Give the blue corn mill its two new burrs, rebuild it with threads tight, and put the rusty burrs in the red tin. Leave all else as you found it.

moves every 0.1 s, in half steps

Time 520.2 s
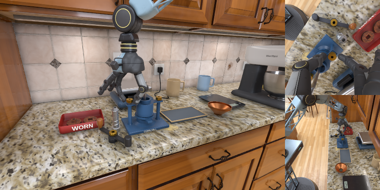C518 R484550383501600500411500546035t500470676i530625656m500528678r470625657e577422347

hold
R496490501503500509500
R490480501508500518500
R480478492511500522500
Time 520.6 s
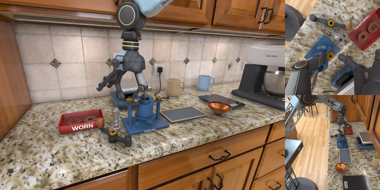C518 R483547383492600504412492546036t500469676i530625656m500528678r470625657e580419346

R471488482511500520500
R462498487506500513500
R460500501t500504499
R466502518t500505499
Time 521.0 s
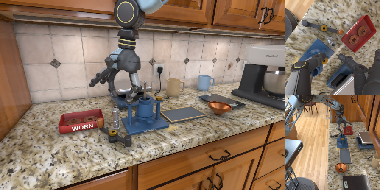C518 R476546380485599508413484546038t500466676i530625656m500528678r470625657e580418343

R474502530
R489502537t500505499
R501504542t500503500
R518502541
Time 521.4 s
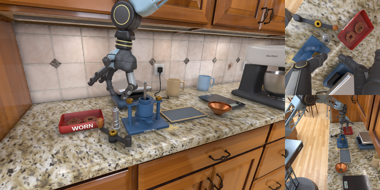C518 R473546388485599507413483546032t500472675i530625656m500528678r470625657e577421346

R528500528t500499500
R534498514
R538500500t500497501
R533502485t500496501
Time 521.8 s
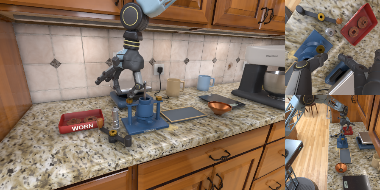C518 R480546391485599508413483545030t500474675i530625656m500528678r470625657e582419347

R528502472t500495502
R515502461t500493502
R500502456t500492502
R482504459t500492502
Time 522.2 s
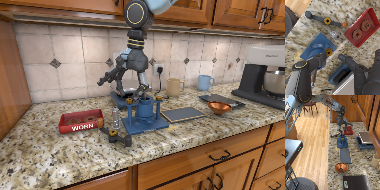C518 R482546384485599508412483545035t500469676i530625656m500528678r470625657e584416343

R468506468
R463506483
R460504499t500501500
R465502514t500503500
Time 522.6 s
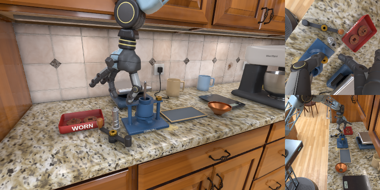C518 R475546381486599507412484545042t500463677i530625656m500528678r470625657e579418342

R472504528t500506499
R485504539t500507499
R501504546t500507499
R520504546t500504499
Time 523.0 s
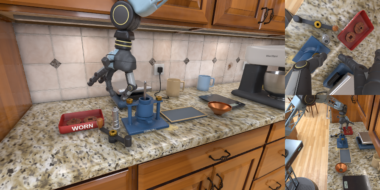C518 R472547388485599507413484546033t500472676i530625656m500528678r470625657e577421346

R532500532
R535500511
R535500497t500498500
R533500485
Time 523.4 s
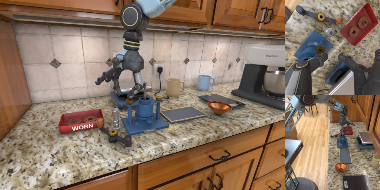C518 R480547391485599508413483546030t500475674i530625656m500528678r470625657e581419347

R529500473t500494501
R515500461t500493502
R499504458t500492502e500492487
R483504461t500493502e491500491
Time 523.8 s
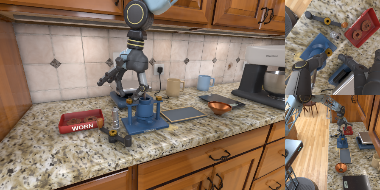C518 R482546384485599508412483545035t500470675i530625656m500528678r470625657e584416343

R471506470t500495502e482506496
R461506484
R460504499
R463502514t500503500
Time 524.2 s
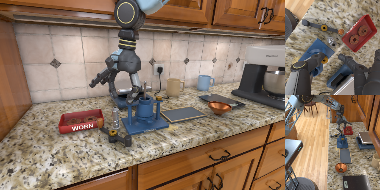C518 R475546381486599507412484546042t500463677i530625656m500528678r470625657e580418343

R471504527t500505500
R485504539t500506499
R501504546t500506499
R519502544t500504499
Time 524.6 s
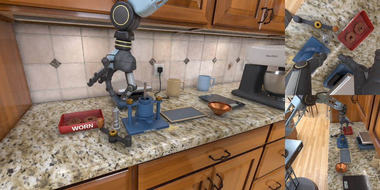C518 R472547387485599507413484546033t500471676i530625656m500528678r470625657e577422346

R532500534t500501500
R537500515
R536502501t500498500
R533500485t500496501
